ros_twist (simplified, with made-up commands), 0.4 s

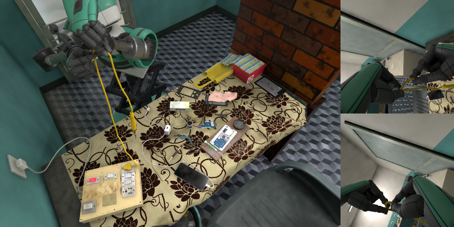R 478 326 568, -16 91 39, 98 17 1, 0, tips 16 40 125, 17 51 126, 7 45 63, -10 43 56, -22 42 51. L 469 372 594, -7 42 -90, -99 -17 0, 0, tips 16 -38 126, 17 -54 126, 6 -45 62, -10 -43 56, -22 -42 51. Camera 799 755 937, -50 -30 -81, -44 90 -7

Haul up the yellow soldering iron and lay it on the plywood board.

right_twist: {linear: {x: 0.000, y: 0.000, z: 0.000}, angular: {x: 0.00, y: 0.00, z: 0.00}}
right_gripper: {position: 0.000}
right_thumb: {thumb_x: 0.000, thumb_y: 0.000, thumb_z: 0.000}
right_index: {index_x: 0.000, index_y: 0.000, index_z: 0.000}
right_middle: {middle_x: 0.000, middle_y: 0.000, middle_z: 0.000}
right_ring: {ring_x: 0.000, ring_y: 0.000, ring_z: 0.000}
right_little: {little_x: 0.000, little_y: 0.000, little_z: 0.000}
left_twist: {linear: {x: 0.000, y: 0.007, z: -0.023}, angular: {x: -0.08, y: -0.02, z: 0.00}}
left_gripper: {position: 0.000}
left_thumb: {thumb_x: 0.000, thumb_y: 0.000, thumb_z: 0.000}
left_index: {index_x: 0.000, index_y: 0.000, index_z: 0.000}
left_middle: {middle_x: 0.000, middle_y: 0.000, middle_z: 0.000}
left_ring: {ring_x: 0.000, ring_y: 0.000, ring_z: 0.000}
left_little: {little_x: 0.000, little_y: 0.000, little_z: 0.000}
